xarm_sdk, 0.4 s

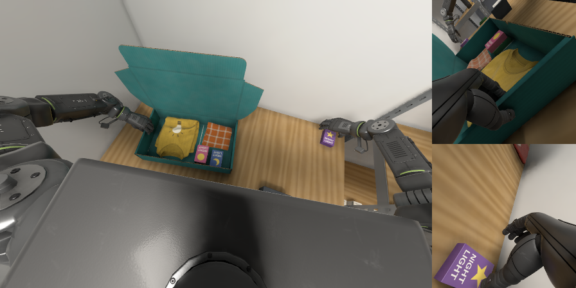R 543 -474 876, 31 -26 -91, 46 88 -10, 73, tips 13 -4 105, 18 82 106, 3 83 105, -10 83 102, -23 80 90. L 388 407 865, 0 -4 -100, 4 100 -4, 5, tips 13 -31 104, 18 -49 105, 3 -49 104, -11 -48 102, -23 -47 91. Base. Camera 112 11 1490, 40 7 -91, 18 -98 0
right.set_servo_cartesian([543.4, -474.2, 875.5, -174.0, 23.1, 154.7])
right.set_gripper_position(774)
right.move_thumb(12.7, -3.6, 104.5)
right.move_index(17.8, 82.3, 105.5)
right.move_middle(3.2, 82.6, 105.3)
right.move_ring(-10.3, 82.8, 102.5)
right.move_little(-23.0, 80.0, 89.7)
left.set_servo_cartesian([387.6, 407.5, 865.5, -177.7, 0.0, 177.8])
left.set_gripper_position(54)
left.move_thumb(13.0, -31.4, 103.5)
left.move_index(17.7, -49.2, 105.3)
left.move_middle(3.4, -49.1, 104.0)
left.move_ring(-10.9, -48.3, 102.4)
left.move_little(-23.1, -47.4, 91.4)
base.move(0.0, 0.0, 0.0)

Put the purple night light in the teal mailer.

right.set_servo_cartesian([538.9, -503.4, 867.5, -173.8, 24.9, 154.5])
right.set_gripper_position(769)
right.move_middle(3.2, 82.8, 105.3)
right.move_ring(-10.3, 83.0, 102.5)
right.move_little(-23.6, 82.7, 88.1)
left.set_servo_cartesian([387.6, 407.3, 866.1, -177.7, 0.0, 177.9])
left.set_gripper_position(0)
left.move_thumb(13.3, -44.7, 98.4)
left.move_index(17.3, -42.3, 102.9)
left.move_middle(3.7, -45.4, 101.9)
left.move_ring(-10.6, -46.0, 101.5)
left.move_little(-22.3, -45.4, 90.7)
